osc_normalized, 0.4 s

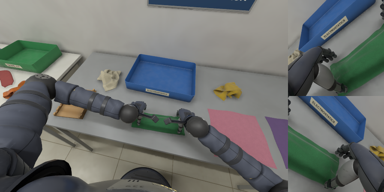R 429 -127 51, 1 1 -100, 100 1 1, 84, tips 15 -3 125, 21 96 126, 4 96 125, -13 97 122, -28 97 106. L 436 83 52, 0 -1 -100, -100 10 0, 85, tips 15 3 125, 21 -97 126, 4 -96 125, -13 -97 122, -28 -97 106. Base. Head 10 52. Camera 124 13 641, 60 11 -79, 17 -98 0

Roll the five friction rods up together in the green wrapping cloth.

[-0.084, 0.040, -0.039, 0.089, -0.062, 0.024, -0.63, 0.001, 0.007, -0.003, 0.000, -0.001, -0.005, -0.001, -0.013, 0.000, -0.002, -0.013, 0.000, 0.000, -0.013, 0.009, -0.125, -0.027, -0.040, -0.083, -0.051, 0.097, -0.39, -0.001, -0.105, 0.009, 0.000, 0.051, 0.009, -0.004, 0.027, 0.000, 0.000, 0.000, 0.000, 0.000, 0.000, 0.000, 0.000, 0.000, 0.000, 0.000, 0.000]
